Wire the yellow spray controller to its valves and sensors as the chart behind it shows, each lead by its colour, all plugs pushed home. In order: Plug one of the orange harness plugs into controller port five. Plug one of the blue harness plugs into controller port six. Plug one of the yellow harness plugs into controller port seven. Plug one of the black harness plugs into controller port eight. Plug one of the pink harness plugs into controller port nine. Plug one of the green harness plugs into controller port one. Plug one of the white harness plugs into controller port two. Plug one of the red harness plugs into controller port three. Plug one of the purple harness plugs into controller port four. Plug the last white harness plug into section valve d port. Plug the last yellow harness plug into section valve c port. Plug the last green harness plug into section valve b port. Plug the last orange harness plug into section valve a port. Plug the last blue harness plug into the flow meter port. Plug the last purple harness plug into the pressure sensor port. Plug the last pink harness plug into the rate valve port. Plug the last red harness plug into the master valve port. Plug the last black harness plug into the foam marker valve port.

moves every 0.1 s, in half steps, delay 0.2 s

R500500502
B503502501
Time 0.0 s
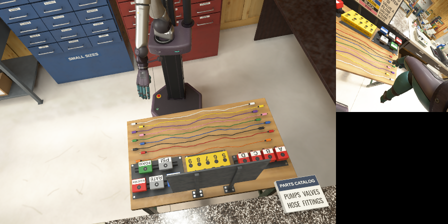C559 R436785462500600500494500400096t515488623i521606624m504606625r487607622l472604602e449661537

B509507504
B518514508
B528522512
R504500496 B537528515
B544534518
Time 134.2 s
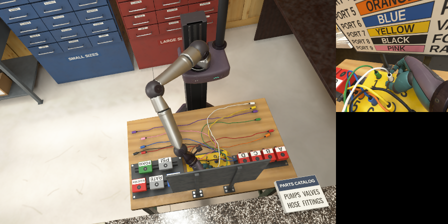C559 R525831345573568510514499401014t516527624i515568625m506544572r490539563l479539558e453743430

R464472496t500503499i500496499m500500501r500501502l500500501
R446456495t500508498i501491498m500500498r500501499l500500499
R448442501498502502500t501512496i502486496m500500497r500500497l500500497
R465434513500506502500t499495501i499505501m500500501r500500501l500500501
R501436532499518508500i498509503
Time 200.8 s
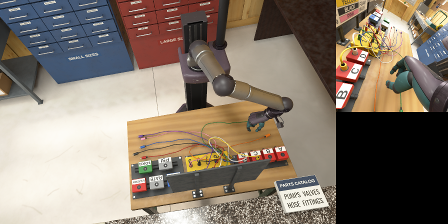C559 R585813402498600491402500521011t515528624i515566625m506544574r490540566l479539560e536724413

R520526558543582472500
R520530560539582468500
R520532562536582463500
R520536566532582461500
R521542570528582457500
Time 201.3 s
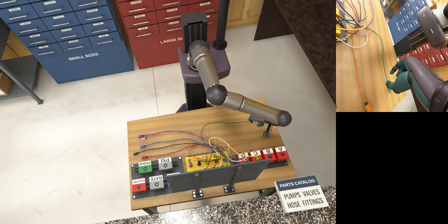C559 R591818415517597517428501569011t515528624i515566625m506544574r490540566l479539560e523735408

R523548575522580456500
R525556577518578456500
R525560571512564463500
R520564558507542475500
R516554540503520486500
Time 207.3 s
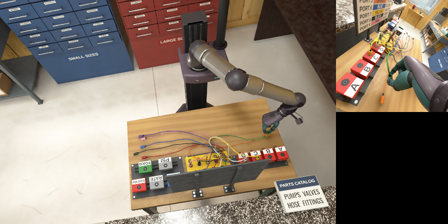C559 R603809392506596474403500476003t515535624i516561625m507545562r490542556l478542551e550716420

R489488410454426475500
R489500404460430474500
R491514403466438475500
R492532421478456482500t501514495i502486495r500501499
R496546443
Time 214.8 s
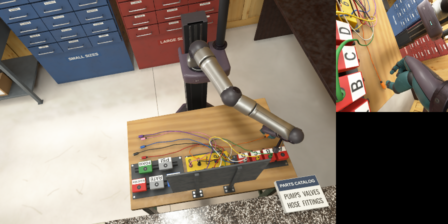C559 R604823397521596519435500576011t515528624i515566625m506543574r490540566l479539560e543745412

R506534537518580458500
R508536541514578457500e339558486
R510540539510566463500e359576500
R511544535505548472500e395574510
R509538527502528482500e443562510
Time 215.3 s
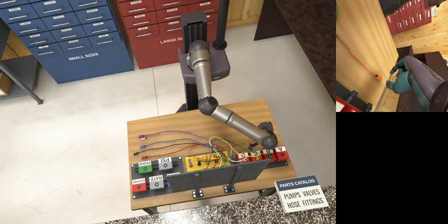C559 R607830403553584509483500599011t515528624i515566625m506543574r490540566l479539560e513754407

hold
R501512508
hold
hold
R498498502
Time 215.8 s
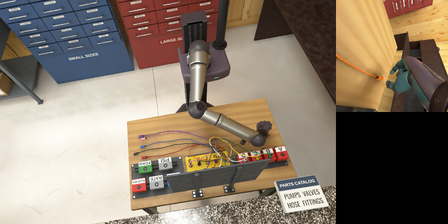C559 R609835406560580503496499600011t515528624i515566625m506543574r490540566l479539560e506762409

R498500502498500498500
R502516500499502488500
R506536499500504476500
R506548497499506466500
R504550498500506464500
R500544500499504472500
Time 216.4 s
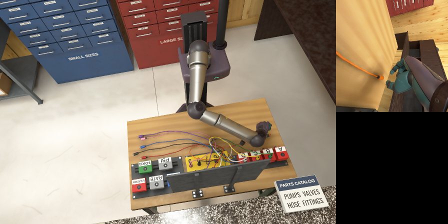C559 R610838405566575502497500600011t515528624i515566625m506543574r490540566l479539560e504768410

R498536500
R498526502
R498520502500500498500
hold
hold
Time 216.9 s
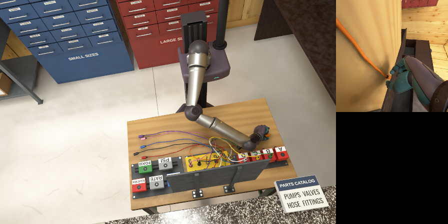C559 R611846405577564501499500600011t515528624i515566625m506543574r490540566l479539560e501777414

hold
hold
Rt500504500i500496500
hold
Rt500504500i500496500
Rt500504500i500495500
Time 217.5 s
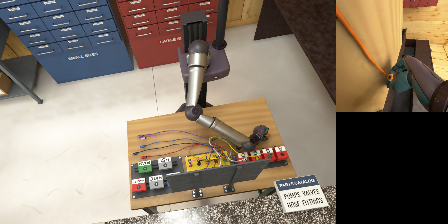C559 R611847405577564501499500600008t515530624i515563625m506543574r490540566l479539560e501778414

Rt500501500i501495500
Rt500502500i500496499
Rt501507498i502492497m500500498r500500498l500501498
Rt501512496i502489495m500500497r500500497l501500497
Rt501507498i501494498m500500497l501501497
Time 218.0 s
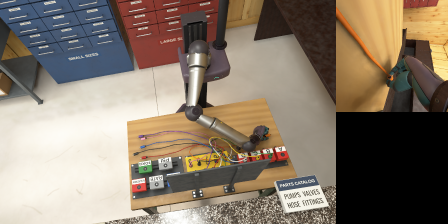C559 R611847405577564501499500600005t515532624i515561625m506543574r490540566l479539559e501778414

Rm500500497r500500497l501501497
Rm500500497r500500497
Rt500505499m500500497l500500498
Rm500500497r500500497l500500498
hold
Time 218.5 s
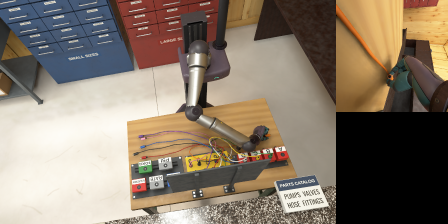C559 R611847405577564501499500600004t515533624i516561625m507544569r490540561l479540555e501778414

R500496502m500500497r500501498l500501498
R508486505
R517472508
R532458519
R545448529
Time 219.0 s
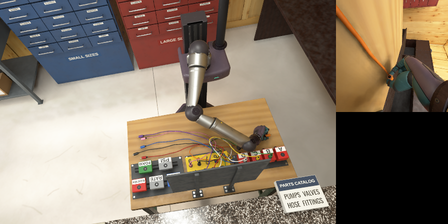C559 R612846405577564501499500600004t515533624i516561625m507544565r490541558l479541553e502777414

R554444540
R558442546
R554440542
R547440533500498500500
R533440509500492504500
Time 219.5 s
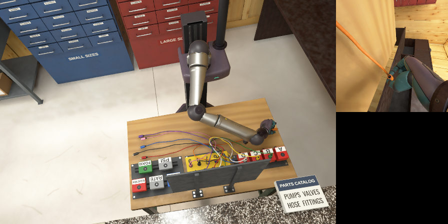C559 R622835412576565501499500600004t515533624i516561625m507544565r490541558l479541553e506772411

R519440490497480512500
R509440469493462525500
R506438458488444537500
R506440454484432545500t501506498i501493498m500501500r499501499
R506444456477428548500t501508498i501492498m500501499
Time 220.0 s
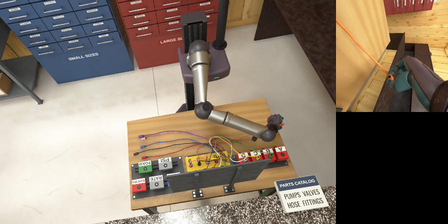C559 R626824410568572511482502598004t515533624i516560625m507544565r490541558l479541553e520761409

R506448458471426547500t501509497i502491497r500501498l500501499
R504452460468428543500t501510497i502489497m500500498r500501498
R501460468470440535500t500511497i502488496
R500470478475454526500t501512496i502487495m500500499l500500499
R498480484478464520500
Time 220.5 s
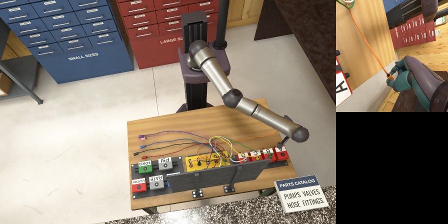C559 R627816402535591522437506577003t516534624i516560625m507545563r490543556l478542552e556749418

R495486487480468516500
R495486485478466516500e569490555
R496480481470456517500
R497476474460442518500t500508498i501492498e554456547
R497472470454434518500t500507498i500493498e525432531
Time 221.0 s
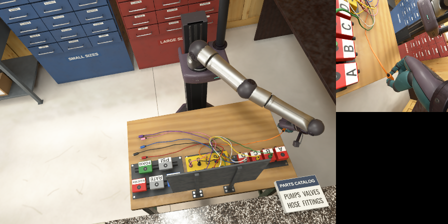C559 R626813398519597514419507558003t516534624i516560625m507545563r490543556l478542551e571747429

R493476467450430515500t500508498i500491498
R489480465447430509500t501510497i501489497
R485482464447430505500t501511497i502488496
R484482462446430499500t501512496i502487495
R484486462446430493500
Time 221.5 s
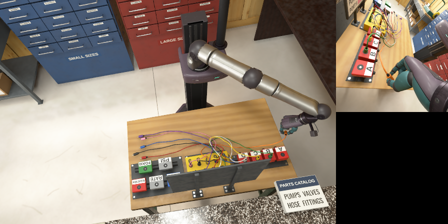C559 R625809390509599487401511512002t516535624i516559625m507545563r490543556l478542551e571729431

R482488458447430487500t501513496
R480492456452430481500
R479496452454432477500
R477500447457432472500
R477508446461436468500
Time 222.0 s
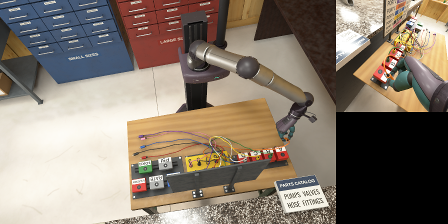C559 R623807380530587461409514461002t516535624i516558625m507545563r490543556l478542551e561709431

R477518446467440469500
R478532456478456476500
R483544466
R490546479497488494500
R495540489t501512496i502489496
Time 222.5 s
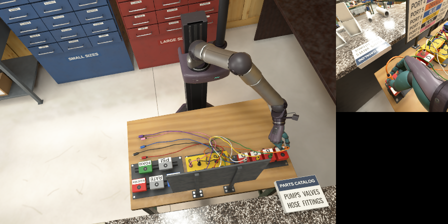C559 R620810369559571461433517428002t515535624i516559625m507545563r490543556l478542551e553704428

Rt501508498i501493498
Rt501505499i501495499
Rm500500501r500500501l501500501
hold
Rm500500502
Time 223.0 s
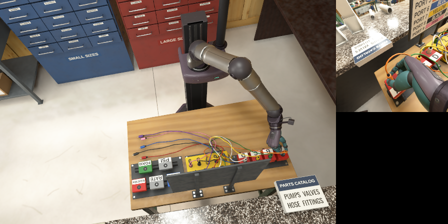C559 R620816368560570462434517427003t515534624i516560625m507545563r490543556l478542551e554708427

hold
hold
R498498502
hold
hold
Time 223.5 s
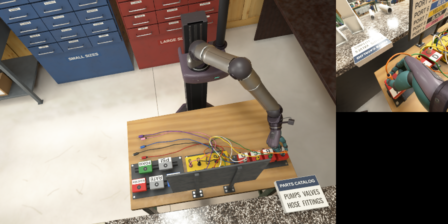C559 R620816368560570462434517427003t515534624i516559625m507545565r490543557l478542552e554708427

hold
hold
hold
hold
hold
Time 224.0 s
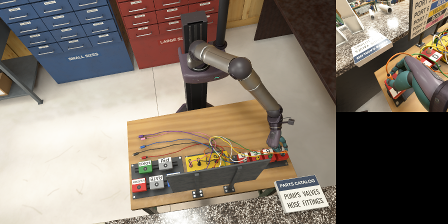C559 R620816368560570462434517427003t515534624i516559625m507545565r490543557l478542552e554708427

hold
hold
hold
Rt501507498r500500501l500499501
hold
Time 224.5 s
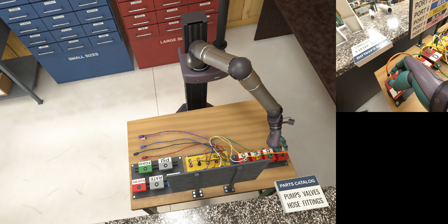C559 R620816368560570462434517427003t515534624i516559625m507545565r490543557l478542552e554708427

hold
hold
hold
hold
hold
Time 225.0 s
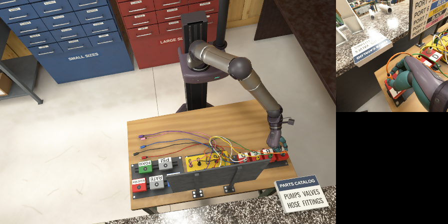C559 R620816368560570462434517427002t516535624i516559625m507545565r490542558l478541553e554708427

hold
hold
hold
hold
hold
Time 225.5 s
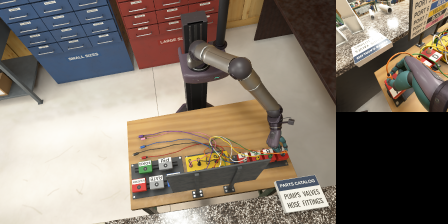C559 R620816368560570462434517427002t516535624i516559625m507545565r490542558l478541553e554708427

hold
hold
hold
hold
hold
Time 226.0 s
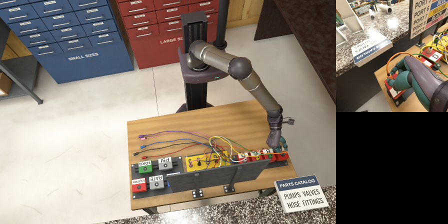C559 R620816368560570462434517427002t516535624i516559625m507545565r490542558l478541553e554708427

hold
hold
hold
hold
hold
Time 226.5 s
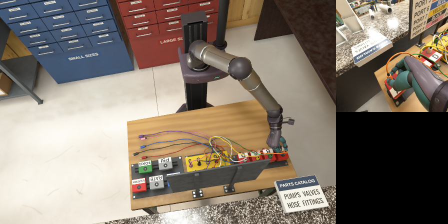C559 R620816368560570462434517427002t516535624i516559625m507545565r490542558l478541553e554708427

hold
hold
hold
hold
hold
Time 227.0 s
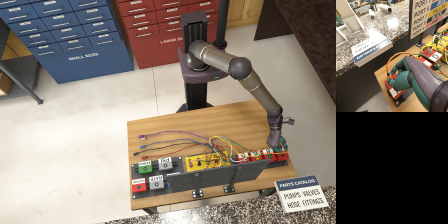C559 R620816368560570462434517427001t516535624i516559625m507545565r490542558l478541553e554708427

R498508504498500500500
R498516504
R498518504
R498514504
R498510504
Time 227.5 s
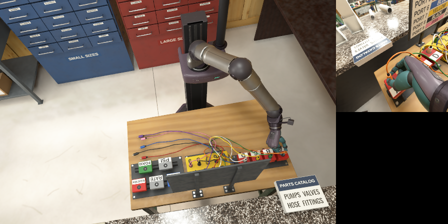C559 R620818368560570461434516427002t516535624i516560626m507545565r490542558l478541553e555709426

R498510504
R498510502
R498508502
hold
R498504504i501492498
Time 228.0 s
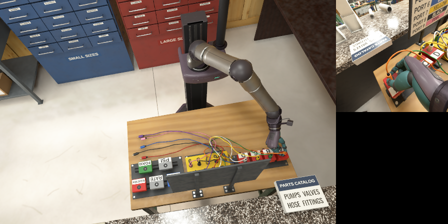C559 R620820368560570461434516427003t516534624i516560626m507545565r490542558l478541553e555711426

Rt499508498i501490497m500500499r500500499l501501499
R498502504t499510497i501489496
Rt500511497i502487496m500500498r500501498l500501499
Rt500513496i502487496l500500499
Rt500514495i503486495
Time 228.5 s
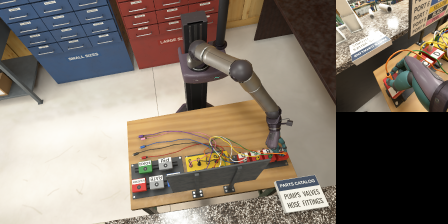C559 R620820368560570461434516427003t517534624i516560625m507545564r490543557l479542552e555711426

R498498504i502486495
R500492504
R500488504494502501500t499514495
R500486504484508502500t500512496i502488496
R499488506473512505500t500508498i501492498
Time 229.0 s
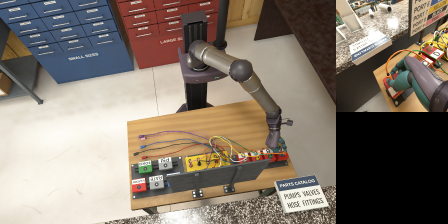C559 R620819368560570461434516427003t516534624i516559625m507545563r490543556l478542551e555711426

R499494506467514507500t500507498i501494498
R499496506465514505500m500500501r500499501l500500501
R499498506467514505500
R500498504476510504500m499500502
hold
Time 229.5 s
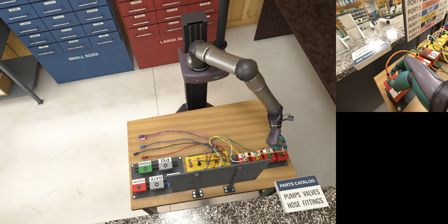C559 R620818368554562443428499431003t515534624i516560625m507545564r490542557l478542552e564715430

hold
hold
hold
R498500502498500500500
R496502504496500500500
R496504504
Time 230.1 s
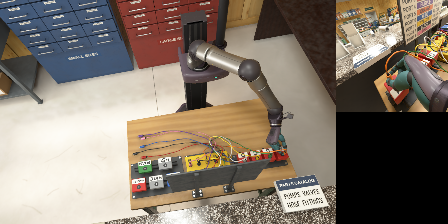C559 R620818368551559438426494433003t515534624i516560625m506545565r490542557l478542552e567718431

R496506504
R498508502
R498510502
R498510504
R498508504
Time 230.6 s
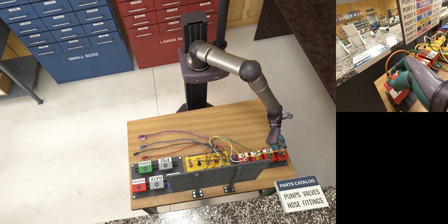C559 R620819368551558437426493433003t515534624i516560625m506545565r490542557l478542552e567720431

R498506504t501507498i501492498r500500501
Rt501509498i501491498m500500499r499500500
Rt501510497i502489497
Rt500511496i502488496m500500498r500501499l501500499
Rt500512496i502486495r500501499
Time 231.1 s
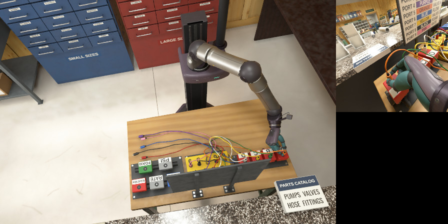C559 R620820368551558437426493433003t516534624i516560626m506545564r490542558l478542552e568720431

Rt500514496i502485495l500500499
Rr500500499
R498504504t501522492i503478491
R498508504t502529487i505471486
R497512506t502529486
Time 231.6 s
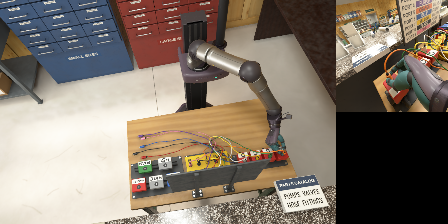C559 R620820368551558437426493433002t516535624i516559626m506545563r490543556l478542551e568720431

R497514506t502530486i506470485
R497518506t502529487i506469485
R497518506
R497522506502500502500
R499524506
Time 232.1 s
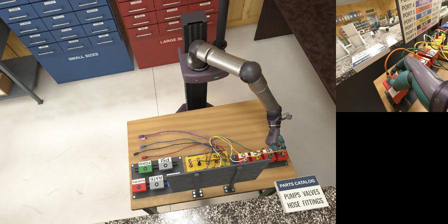C559 R619821369551557436426493434001t517536624i516559626m506545563r490543556l478542551e568722431

R499524506
hold
hold
R500508504t499522491i504476490
R500502504t499508498i501492498
